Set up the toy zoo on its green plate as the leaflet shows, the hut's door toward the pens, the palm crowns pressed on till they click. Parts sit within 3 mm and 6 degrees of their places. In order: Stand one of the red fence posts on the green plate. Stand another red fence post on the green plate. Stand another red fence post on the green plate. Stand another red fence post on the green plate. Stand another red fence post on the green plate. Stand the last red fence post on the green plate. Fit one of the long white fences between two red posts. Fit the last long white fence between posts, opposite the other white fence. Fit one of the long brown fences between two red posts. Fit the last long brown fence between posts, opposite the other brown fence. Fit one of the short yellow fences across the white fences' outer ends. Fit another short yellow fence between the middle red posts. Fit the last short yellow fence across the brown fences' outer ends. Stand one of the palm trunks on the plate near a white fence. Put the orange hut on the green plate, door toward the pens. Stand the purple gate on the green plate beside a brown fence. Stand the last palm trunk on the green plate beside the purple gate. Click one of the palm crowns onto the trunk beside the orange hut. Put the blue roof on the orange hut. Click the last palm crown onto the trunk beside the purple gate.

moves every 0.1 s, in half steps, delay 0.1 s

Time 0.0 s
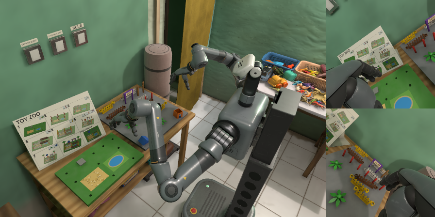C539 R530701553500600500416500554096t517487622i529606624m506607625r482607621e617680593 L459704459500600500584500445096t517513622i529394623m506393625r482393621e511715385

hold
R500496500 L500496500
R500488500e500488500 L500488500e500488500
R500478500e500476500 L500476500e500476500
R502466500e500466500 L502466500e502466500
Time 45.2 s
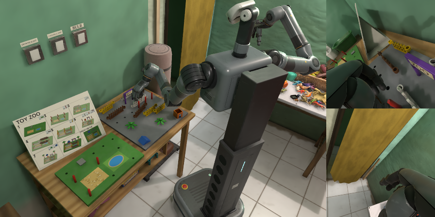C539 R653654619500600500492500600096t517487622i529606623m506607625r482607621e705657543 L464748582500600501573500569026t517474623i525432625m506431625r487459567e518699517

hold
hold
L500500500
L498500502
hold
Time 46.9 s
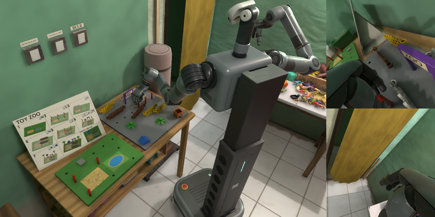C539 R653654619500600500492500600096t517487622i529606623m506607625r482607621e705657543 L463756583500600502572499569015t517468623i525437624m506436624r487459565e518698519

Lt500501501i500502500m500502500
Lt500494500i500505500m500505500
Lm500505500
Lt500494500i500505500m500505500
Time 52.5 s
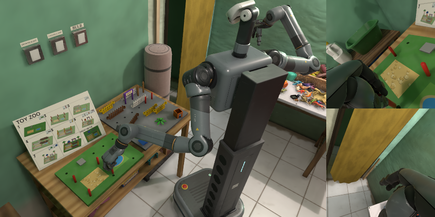C539 R653654619500600500492500600096t517487622i529606623m506607625r482607621e705657543 L440749439498600498577503563001t517462624i524446624m506442625r486457556e545693426

L500522502498500502500
L500520502
L500520500
L500518500
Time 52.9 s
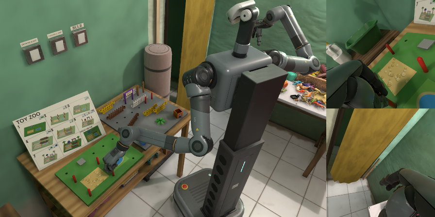C539 R653654619500600500492500600096t517487622i529606623m506607625r482607621e705657543 L440754439497600497577504563001t517462624i524446624m506442625r486457556e545695427

L502514500e498500498
hold
hold
hold
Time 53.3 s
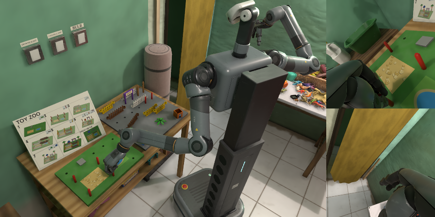C539 R653654619500600500492500600096t517487622i529606623m506607625r482607621e705657543 L440756439497600497577504563001t517462624i524446624m506442625r486457556e545695427

hold
Lt500493498m500507497
Lt500498499i500501500m500502499
L500502500t500501500i500499500m500499500
Lt500501500i500498500m500499500
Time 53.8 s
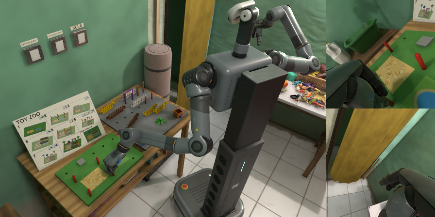C539 R653654619500600500492500600096t517487622i529606623m506607625r482607621e705657543 L440756439497600497577504563003t517463624i524446624m506441625r486457556e545695427

Lt500502500i500497500m500498500
Lt500502500i500497500m500498500
Lt500506499i501493500m500495499r500501502
Lt500510500i501488500m500490499r500501505
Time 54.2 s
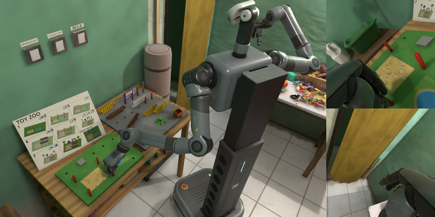C539 R653654619500600500492500600096t517487622i529606623m506607625r482607621e705657543 L440757439497600497577504563012t517467623i525440624m506437625r487458558e545695427

Lm500493499r500501505
Lm500497500r500501506
Lr500501505
Lr500501504
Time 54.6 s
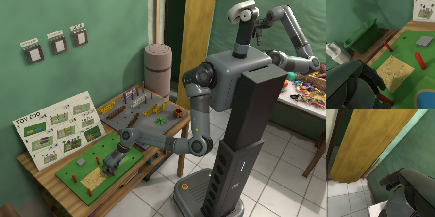C539 R653654619500600500492500600096t517487622i529606623m506607625r482607621e705657543 L440757439497600497577504563026t517474624i525432624m506431625r487459564e545695427

L500496500
L500486500r500500501
L500474502
L503454514500502500500
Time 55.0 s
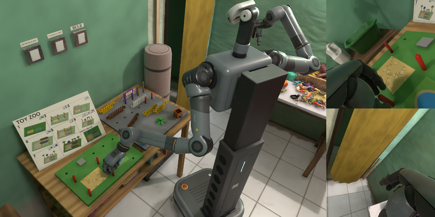C539 R653654619500600500492500600096t517487622i529606623m506607625r482607621e705657543 L440752439497600497577504563026t517475624i525432624m506432625r487460566e545694427

L509444534500508500500
L517462565500516500500e504494494
L524486589500520498500e502500502
L526498599500522498500
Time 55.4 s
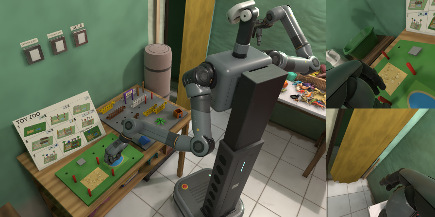C539 R653654619500600500492500600096t517487622i529606623m506607625r482607621e705657543 L444745452497600497583504555026t517475624i525432624m506432625r487460566e546694426

L526500601500524498500
L526502601500524498500
L526502603500524500500
L526500601500524500500e483514513
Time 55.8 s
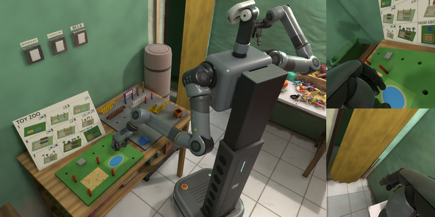C539 R653654619500600500492500600096t517487622i529606623m506607625r482607621e705657543 L450746474497600497592504539026t517475624i525432624m506432625r487460566e545697430

L526500601502524498500e477514515
L526500601502524498500e477518521
L526500601500524498500e475520527
L526500599500524498500e473520531
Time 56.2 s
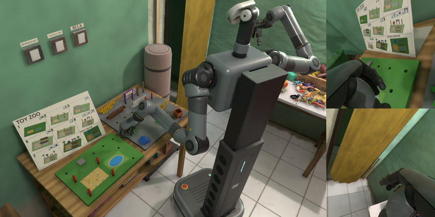C539 R653654619500600500492500600096t517487622i529606623m506607625r482607621e705657543 L456745497497600498597503522026t517475624i525432624m506432625r487460566e540701435

L526502601502524500500e473520533
L526502601502522500500e470522537
L526500599500522498500
L526500601500524498500
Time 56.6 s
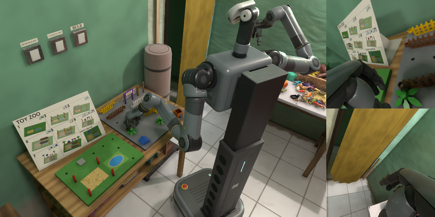C539 R653654619500600500492500600096t517487622i529606623m506607625r482607621e705657543 L462746519497600499600503505026t517475624i525432624m506432625r487460566e534705443

L526500601502524498500
L526500601502524498500
L528500601500524500500
L528500601500524500500e467512557
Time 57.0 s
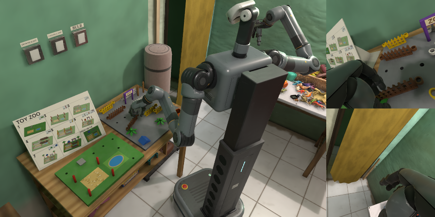C539 R653654619500600500492500600096t517487622i529606623m506607625r482607621e705657543 L468746541498600499599502487026t517475624i525432624m506432625r487460566e528710455

L526500599502522498500e467508559
L524500599502522498500
L526500601502524498500
L526500601502524500500
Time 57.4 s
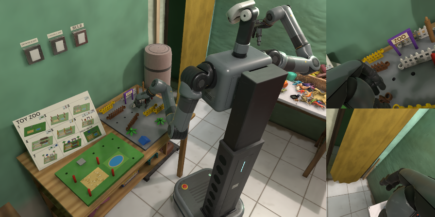C539 R653654619500600500492500600096t517487622i529606623m506607625r482607621e705657543 L474746563498600500595501470026t517475624i525432624m506432625r487460566e522711469

L526500601502524500500
L526500599500524498500
L526498599500524498500
L526500601502522500500
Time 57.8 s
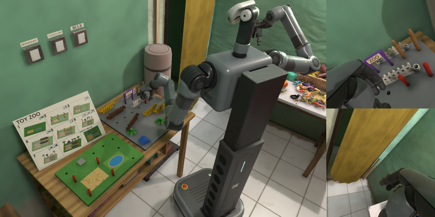C539 R653654619500600500492500600096t517487622i529606623m506607625r482607621e705657543 L480746585499600500588501453026t517475624i525432624m506432625r487460566e518710486

L524500599502522500500e479482571
L524498593502522498500e463474562
L518500581502520498500e466474555
L510506552502512500500e484482537
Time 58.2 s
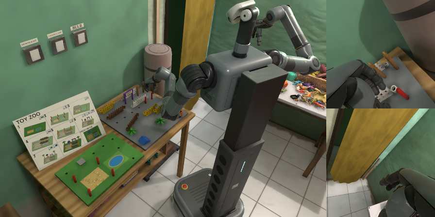C539 R653654619500600500492500600096t517487622i529606623m506607625r482607621e705657543 L486746606499600500579501439026t517475624i525432624m506432625r487460566e512705500

L505512526502506500500
L504510508
L502504500
hold
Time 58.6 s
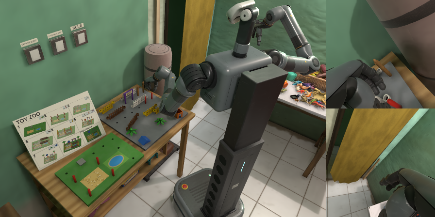C539 R653654619500600500492500600096t517487622i529606623m506607625r482607621e705657543 L487748609499600501578501437026t517475624i525432624m506432625r487460566e512704503

hold
L500508502t500498500i500501500m500503500
L502516502t500497499i500499500m500501499
L504528502t500493499i500502500m500503499r500500499
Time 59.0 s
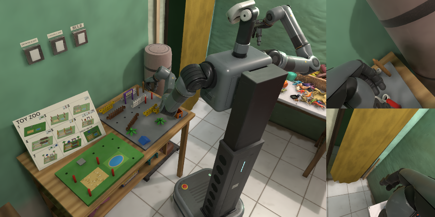C539 R653654619500600500492500600096t517487622i529606623m506607625r482607621e705657543 L487750610499600501578501437024t517473624i525432624m506433624r487460566e512704503

L502536500t499500500i500500501m500499500r500500501
L500532500t500497499i500501500m500502500r500500499
L500522500t500502501i500501500m500500501r500500501
L500510500t500498500i500502500m500501500
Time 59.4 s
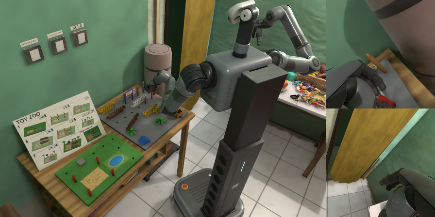C539 R653654619500600500492500600096t517487622i529606623m506607625r482607621e705657543 L487756610499600501578501437020t517470623i525433624m506435624r487460566e513704504

Lt501494499i500504499m500502499r500500498
L500500498500500498500t500501500i500501500m500500501r500500501
Lm500499500r500500501
Lr500500501
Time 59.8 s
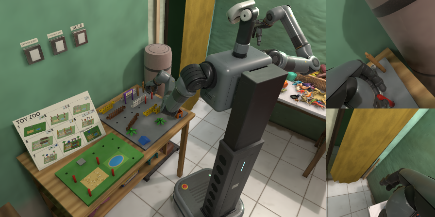C539 R653654619500600500492500600096t517487622i529606623m506607625r482607621e705657543 L487757610500600501578500437018t517470623i525435624m506435625r487460567e513704503

Lt500499500i500502500m500503500
Lt500496500i500505500m500504500
Lm500504500
Lt500496500i500505500m500505500
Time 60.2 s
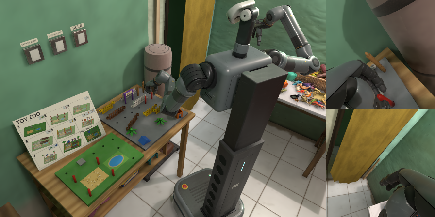C539 R653654619500600500492500600096t517487622i529606623m506607625r482607621e705657543 L487757610500600501578500437013t517468623i525438625m506438624r487460567e513704503

Lt500497500i500505500m500504500
Lt500497500i500505500m500505500
Lt500497500i500505500m500505500
Lt500501500i500505500m500501500
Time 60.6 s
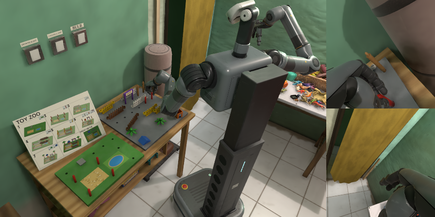C539 R653654619500600500492500600096t517487622i529606623m506607625r482607621e705657543 L487756610500600501578500437005t517465624i524444625m506443625r487460567e513704503

Lt500498499i500501499m500501499
Lt501493498i500502499m500503498r500500499
Lt501489497i500502499m500504498r500500497
Lt501491498i500503499
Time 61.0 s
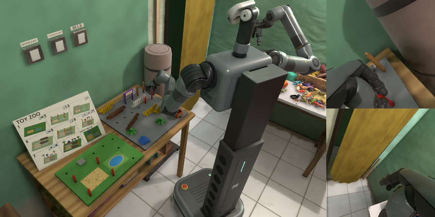C539 R653654619500600500492500600096t517487622i529606623m506607625r482607621e705657543 L487757610500600501578500437003t517464623i524445625m506443624r487460565e513704503

Lt500492498i500504498m500505498r500500497
Lr500500497
Lr500500497
Li500503499r500500497
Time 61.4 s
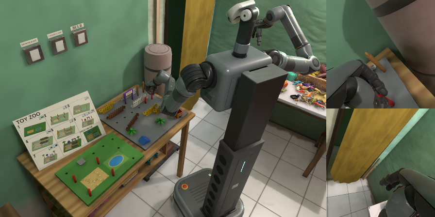C539 R653654619500600500492500600096t517487622i529606623m506607625r482607621e705657543 L487757610500600501578500437002t517463623i524446624m506443624r487460562e513704503

hold
L500498500r500499497
L500488500
L500472500
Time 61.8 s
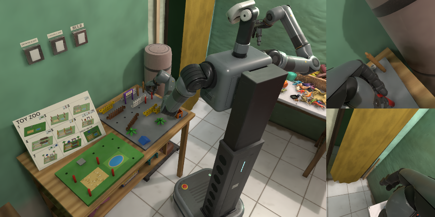C539 R653654619500600500492500600096t517487622i529606623m506607625r482607621e705657543 L487755610500600501578500437002t517463623i524446624m506443625r487459558e513704503

L498446498r500499498
L496426490
L488430461
L477448433t501491497i500504499m500506497r500499500e480512443
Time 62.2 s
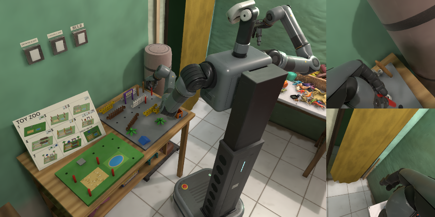C539 R653654619500600500492500600096t517487622i529606623m506607625r482607621e705657543 L486742606500600501578501437002t517463623i524446624m506443625r487458556e512705500

L468472413t501489496m500507497e481514423
L464492402498498500500i500505498e490512413
L464502398
L464502400498498502500
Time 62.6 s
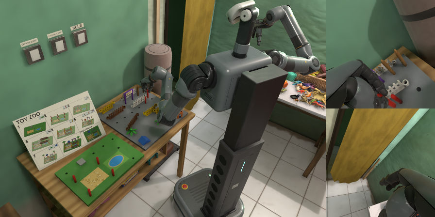C539 R653654619500600500492500600096t517487622i529606623m506607625r482607621e705657543 L478738586500600501578501438001t517463623i524446624m506443624r486457557e509708482

L464500400
L464500400500498500500
L466500400500496500500
L464500400
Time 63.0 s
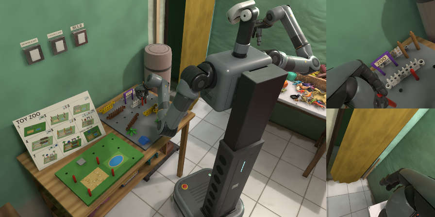C539 R653654619500600500492500600096t517487622i529606623m506607625r482607621e705657543 L470738564499600501579502439001t517463623i524446624m506443624r486457557e510707462

L464500402e506476414
L464500402498498500500e510470414
L464500400t500492497i500503499e516468419
L464500400500498500500t500490497e521466421
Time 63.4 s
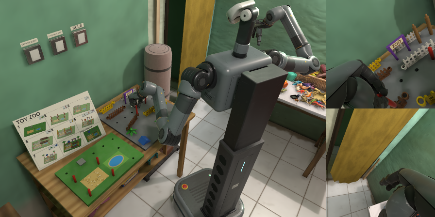C539 R653654619500600500492500600096t517487622i529606623m506607625r482607621e705657543 L462738543499600501580501440001t517463623i524446624m506443624r486457557e513700443

L464500400i500504499m500508497e525462425
L466500402498498502500e527460431
L464500400498496502500e527458437
L464500402
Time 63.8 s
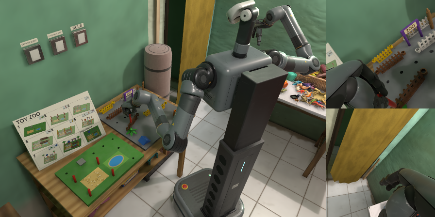C539 R653654619500600500492500600096t517487622i529606623m506607625r482607621e705657543 L454738521498600501581502442001t517463623i524447624m506443625r486457557e518692428

L464500400t500490497i500503499m500507497
L464500400500498500500t500489496m500507496
L464500400
L466506404498498502500
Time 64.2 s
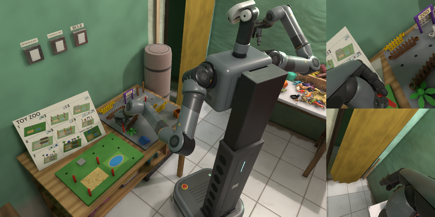C539 R653654619500600500492500600096t517487622i529606623m506607625r482607621e705657543 L446738499498600501582502443001t517463623i524446624m506443625r486457557e524681416

L471528423498496502500
L478548443
L489546470
L496534490500500500500
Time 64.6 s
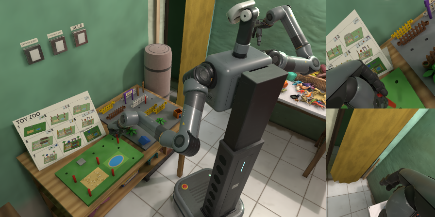C539 R653654619500600500492500600096t517487622i529606623m506607625r482607621e705657543 L441746486497600500583502444001t517463623i524446624m506443624r486457557e527679414

L500518498t500492497i500503499m500507497
Lt500494498i500502499m500506497
hold
L500500502t500493498
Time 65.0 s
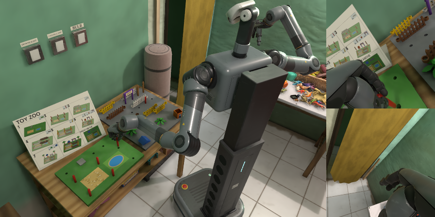C539 R653654619500600500492500600096t517487622i529606623m506607625r482607621e705657543 L441748486497600500583502444002t517463623i524446624m506443624r486457557e527680414

hold
L500508502502500502500
L504516502504500504500
L504522500
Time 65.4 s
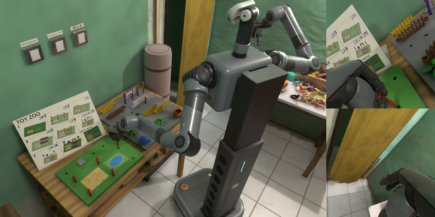C539 R653654619500600500492500600096t517487622i529606623m506607625r482607621e705657543 L441750487496600501583504444002t517463623i524446624m506443624r486457557e528681415

L502522500502500502500
L502520500
L500520500
L500518500
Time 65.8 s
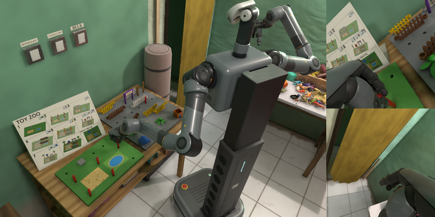C539 R653654619500600500492500600096t517487622i529606623m506607625r482607621e705657543 L441755487495600502583506444002t517463623i524446624m506443624r486457557e530684417

L500514500
hold
L500502500
hold
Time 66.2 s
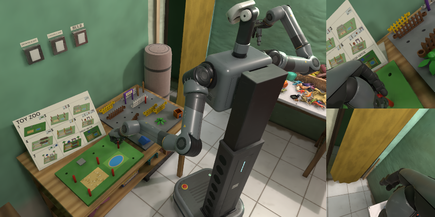C539 R653654619500600500492500600096t517487622i529606623m506607625r482607621e705657543 L441757487495600502583506444002t517463623i524446624m506443624r486457557e530684418

hold
Lt500494498i500501500m500504498
Lt500498500m500501500
Lt500501500i500499500m500499500
Lt500502500m500499500
Lt500502500i500498500m500498500
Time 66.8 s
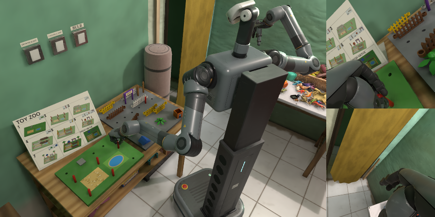C539 R653654619500600500492500600096t517487622i529606623m506607625r482607621e705657543 L441757487495600502583506444005t517465623i524445624m506442625r486457557e530684418

Lt500503500i500497500m500498500
Lt500506500i501492500m500494500r500501502
Lt500508500i501489500m500491500r500501505
Li501490500m500493500r500502506
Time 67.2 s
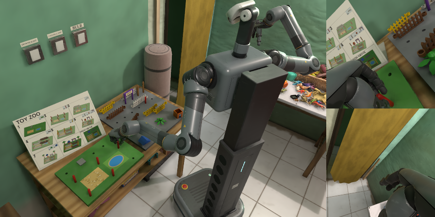C539 R653654619500600500492500600096t517487622i529606623m506607625r482607621e705657543 L441757487495600502583506444020t517472623i525436624m506434625r487458560e530684418

Lr500502506
Lr500501505
hold
L500498500r500500502
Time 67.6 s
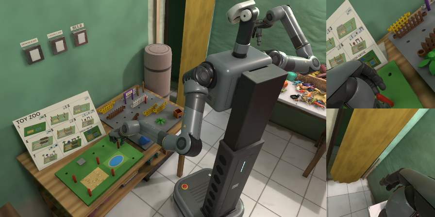C539 R653654619500600500492500600096t517487622i529606623m506607625r482607621e705657543 L441757487495600502583506444025t517474623i525432624m506432625r487460566e530684418

L500486500
L502472502500502502500
L505454518500508500500
L510444536500514500500
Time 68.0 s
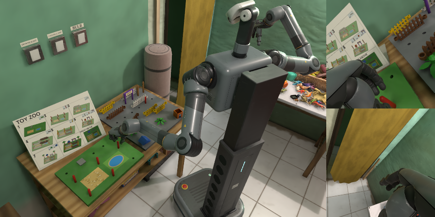C539 R653654619500600500492500600096t517487622i529606623m506607625r482607621e705657543 L442751488494600503581506442026t517474623i525432624m506432625r487460566e529682416

L517460563500524500500
L524486585498534500500
L528498595498538498500
L526500593498536498500
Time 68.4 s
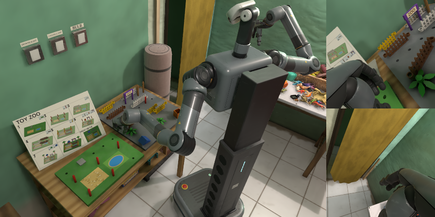C539 R653654619500600500492500600096t517487622i529606623m506607625r482607621e705657543 L448746508495600503563505423026t517474623i525432624m506432625r487460566e518679416

L526500593500536500500e429492527
L528500593500538500500e426492533
L528500593500538498500
L526498595498536498500
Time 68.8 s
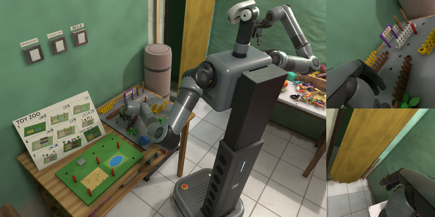C539 R653654618500600500492500600096t517487622i529606623m506607625r482607621e705657543 L454746525496600503542504409026t517474623i525432624m506432625r487460566e503678424

L526498595498536500500
L526498595500538500500
L528500593500538498500
L528498593500536498500
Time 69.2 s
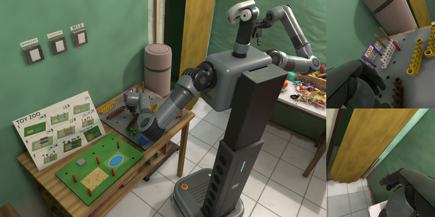C539 R653654619500600500492500600096t517487622i529606623m506607625r482607621e705657543 L460746546497600502515503401026t517474623i525432624m506432625r487460566e488678438

L526498593500536500500
L526498595498538500500
L528498595498538498500
L528498595500536498500
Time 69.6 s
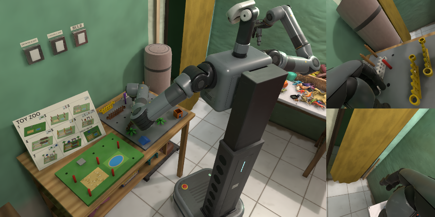C539 R653654619500600500492500600096t517487622i529606623m506607625r482607621e705657543 L467746569499600501483501401026t517474623i525432624m506432625r487460566e479679457

L530498595500536498500
L528498593500536498500
L526498589500536500500
L524500581500532500500
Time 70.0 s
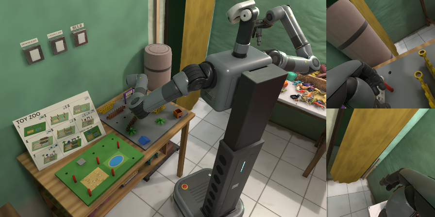C539 R653654619500600500492500600096t517487622i529606623m506607625r482607621e705657543 L473746587499600501460501408026t517474623i525432624m506432625r487460566e476682479

L518508557500522500500
L511514528500512500500
L504510508
hold
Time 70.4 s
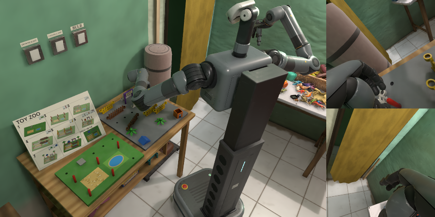C539 R653654619500600500492500600096t517487622i529606623m506607625r482607621e705657543 L476748595500600501450500414026t517474623i525432624m506432625r487460566e478683490

hold
hold
L502506500t500498501i500501501m500502500
L504516500500500498500t500498500i500499501m500501500
